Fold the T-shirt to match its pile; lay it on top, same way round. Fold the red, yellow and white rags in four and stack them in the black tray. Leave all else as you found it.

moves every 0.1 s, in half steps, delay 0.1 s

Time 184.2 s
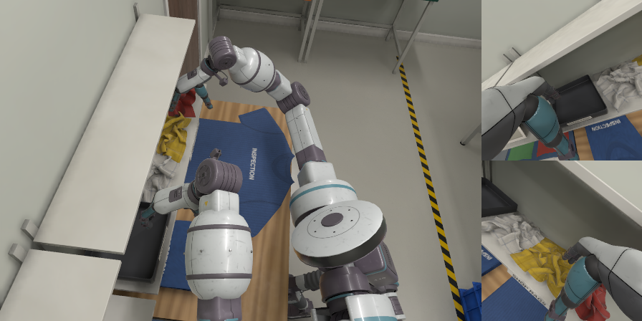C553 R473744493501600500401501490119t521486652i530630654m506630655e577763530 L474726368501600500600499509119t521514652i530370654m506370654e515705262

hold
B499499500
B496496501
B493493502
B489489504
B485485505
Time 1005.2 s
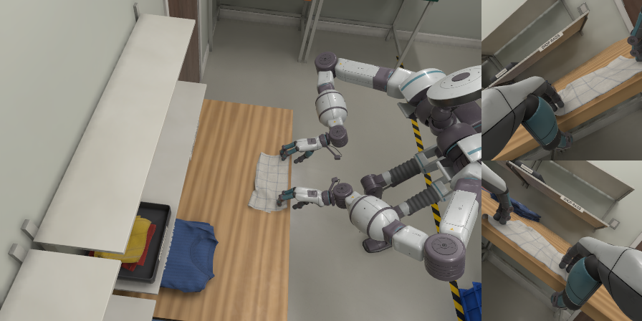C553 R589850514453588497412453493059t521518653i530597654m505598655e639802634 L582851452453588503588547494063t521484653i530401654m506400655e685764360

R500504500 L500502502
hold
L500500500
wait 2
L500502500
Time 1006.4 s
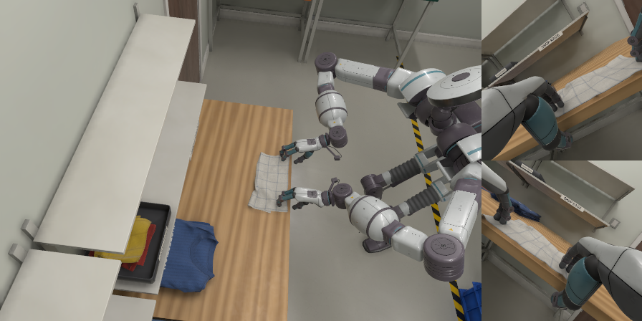C553 R589851514453588497412453493059t521518653i530597654m505598655e639803634 L582851452453588503588547494063t521484653i530401654m506400655e685764360

L500502500
hold
Ri499500500
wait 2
R500502500 L500502500
R500504500 L500504500
hold
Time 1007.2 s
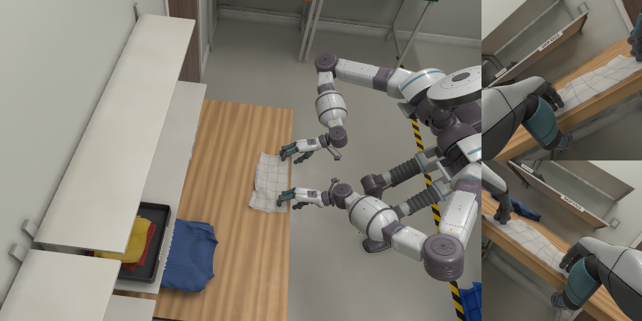C553 R589851514453588497412453493059t521518653i529598654m505598655e639803634 L582851452453588503588547494064t521484653i530401654m506399654e685765360

Lm501501500
Ri501499501
Rm501499500
Lm500502500
R498504500
Rm500499500
Ri500498499
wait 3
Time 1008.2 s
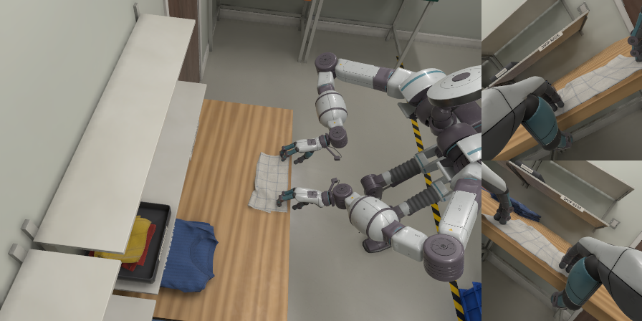C553 R589851514453588497412453493059t521518653i530597654m506597655e639803633 L582852452452588503588548494064t521484653i530401654m506399654e685765360

L500500500m500503500
L500498500
Ri499498500 L498494500
Rm499499500 L498492498m499501500
L499494496m499499500
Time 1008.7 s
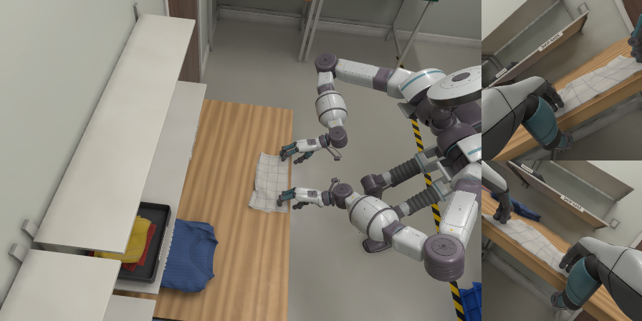C553 R589851514453588497412453493059t521518653i530597654m506597654e639803633 L582850452453588503588547494063t521484653i530401654m506402654e685764360

L500496492m500498500
L497498485
L498498481e512494492
L498500481e512490490
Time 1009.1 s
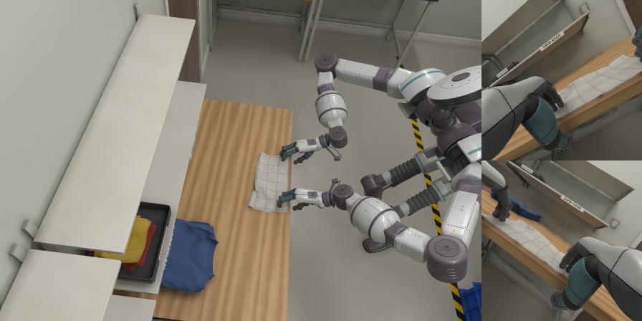C553 R589851514453588496412453493059t521518653i529597654m505597654e639803633 L582850449453588503588547494063t521484653i530401654m506400654e687763358

L500500484
Ri501499500m501500499 L501504488
L499504494
Rm501500500 L498508498
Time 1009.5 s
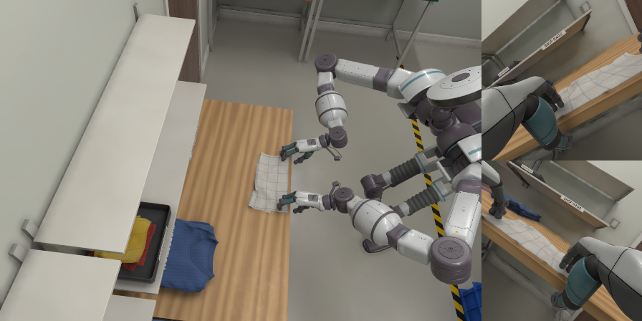C553 R589851514453588497412453493059t521518653i530597654m506597654e639803634 L582850447453588503588547494063t521484653i530401654m506400654e689763357

L498508498
L500508498
hold
Rm499500500
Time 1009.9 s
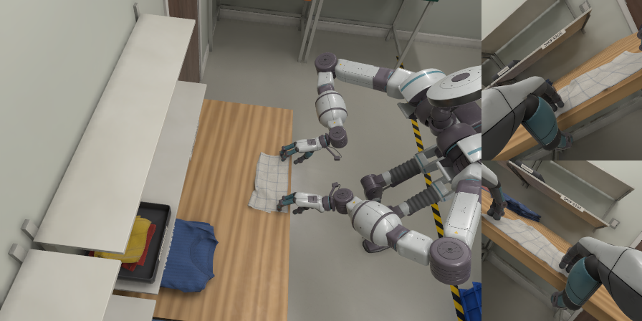C553 R589851514453588496412453493059t521518653i530598654m506598654e639803634 L582851446453588503588547494064t521484653i530401654m506399654e689764357

hold
hold
Lm500501500
L498504500
hold
Ri499498501m500500501
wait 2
Ri500498500m501499500
Rt500502500i500497499m501498499 Lt500499500i500501500m500502500
Rt500503500i500496499 Lt500497500m500501500
R500502500t500506500i500494499m500497499 L500502500t501493500i500504500m500502500
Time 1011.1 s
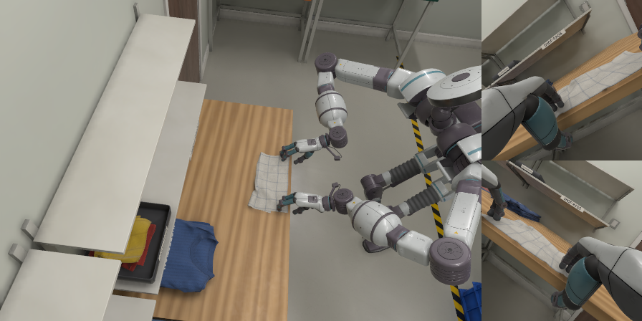C553 R589851514453588496412453493057t521519653i529597655m506597654e639803634 L582852446452588503588548494063t521483653i530401654m506399654e689765357

Rt500502500i500497500 L502502498t500498500i500502500m500503500
R502502500t500503500i500497500m500499500 Lt500497500i500502500m500502500
R502502498t501509499i500493499m500497500 L502500500t500491499i500506500m500505499
Rt500502500i500497500m500498500 Lt500498500i500502500m500503500
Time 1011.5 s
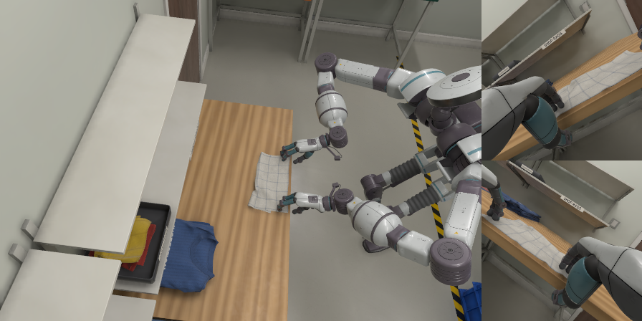C553 R590851514453588496412453493052t521523653i529595655m506595654e639803634 L582851446452588503588548494058t522479653i530403654m506400654e689765357

R502500498i500499500m500499500 L500500498i500503500m500505500
Rt500504500i500495500m500498500 L500500498t500501501i500503501m500504501
Rt501512498i500490499m500495499 L502500498i500503500m500505500
R500500500t501514497i500489498m500495499 Lt500497500i500504500m500505500
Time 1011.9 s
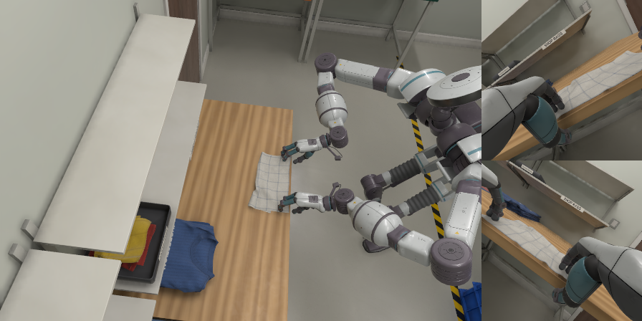C553 R590851514453588496412453493041t522531653i529592655m506592654e639803633 L583851446453588503588548494050t521476653i530407655m506404655e690764357

R502500498t499497501i500501500m500499501 L502500500m500506500
Rt499494502m500498501 Lt500497500m500502500
R502502498t499495501i500499500m500501500 Lt501489498i500507499m500504499
Rt500506499i500493500m500498500 L502502498t500498500i500502500m500504499
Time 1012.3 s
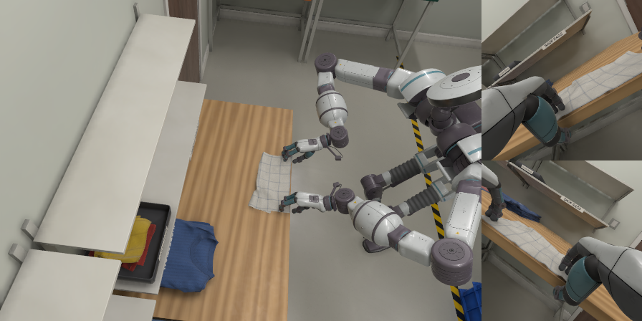C553 R590850514453588497412453493040t521531653i529591654m506590654e639803633 L583850446453588503588548494043t522472653i530411654m506406655e690764357

R502500498t501515497i500488498m500495499 L502500498t500499500i500502500m500506500
Rt501515497i500488498m500495499 L502500498t499501501i500503500
Rt500495501i500501500m500500501 Lm500505500
R502502500m500499501 L502502500t500497500i500504500m500506499
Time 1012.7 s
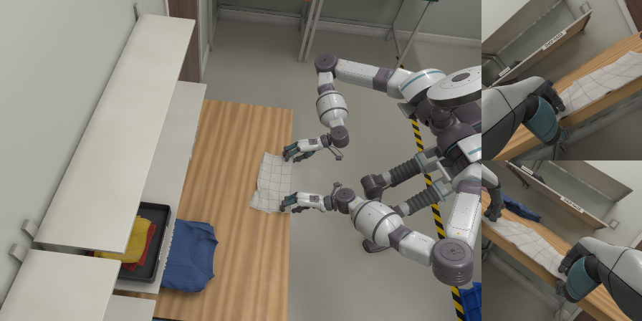C553 R591850514453588496412453493022t522542651i529584654m506586654e638803633 L583850446453588503588548494037t521470653i530414654m506410655e690764356

R502502498m500497501 L502502500t500498500m500506499
Rm500495500 L502500498t500497500i500503500m500501499
R502500498m500494500 L502500498t500495499m500502499
Rt500504500i500498500m500498499 L504500499t499500500i500501500m500501500
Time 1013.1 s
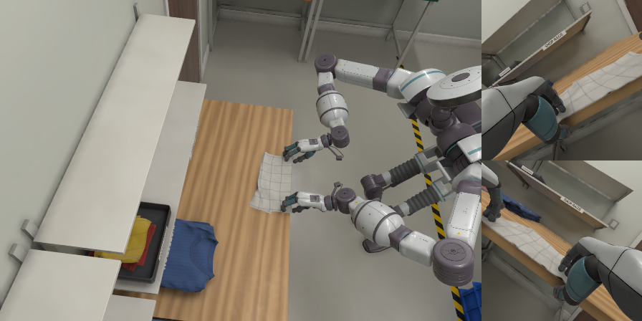C553 R591850513453588497412453493034t522532653i529588654m506585655e638803633 L584850446453588503588547494031t522466653i529417654m506413654e691764356

R502500498t501512498i500493499m500496498 Lt500498500i500503500m500504500
R504500499t501514497i500491499m500496498e498494498 L502500500t500498500i500504500
Rt501518495i500488497m500493498 L502500500t500496500i500504500m500505500
R502500498t501517495i500488497m500493498 L504500499i500505500m500505500
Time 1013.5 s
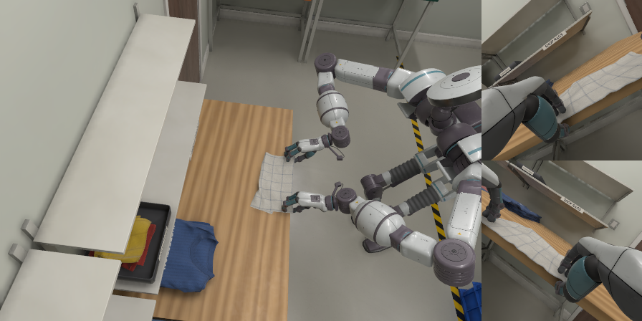C553 R592849513453588497412453493017t523544651i529581654m506581654e638803633 L584849446453588503588547494027t522464653i529419655m506416654e691764356

R502500498t501513496i500490497m500494498 L504500499t500497500m500505500
R502500498t500506498m500496499 L502500498t500497500i500505500m500505500
R502502498t500501500i500495499m500498500 L502500500t500497500m500505500
Rt500502500m500498501 L502502500t500497500i500504500m500506500
